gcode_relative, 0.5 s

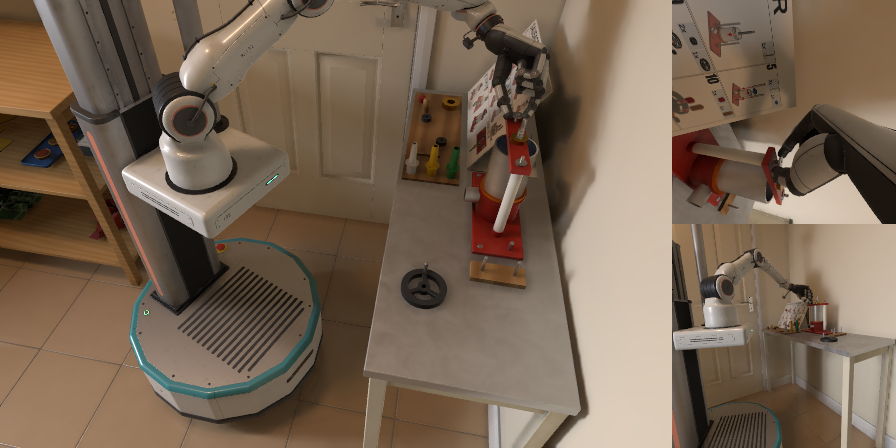R 638 481 987, 35 -68 -65, 91 42 5, 7, tips 22 45 176, 23 84 178, 9 62 95, -14 59 84, -31 57 77. Base. Camera 840 -543 1594, -40 57 -71, 82 57 -1

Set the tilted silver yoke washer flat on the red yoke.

G91 G1 X0.7 Y0.1 Z-4.3 A0.0 B0.0 C0.0 S4.7
M100 (thumb) -0.5 -7.4 1.6
M100 (index) 0.0 7.6 1.9
M100 (middle) 0.1 0.0 -1.1
M100 (ring) 0.1 0.3 -0.3
M100 (little) -0.3 -0.2 -0.5
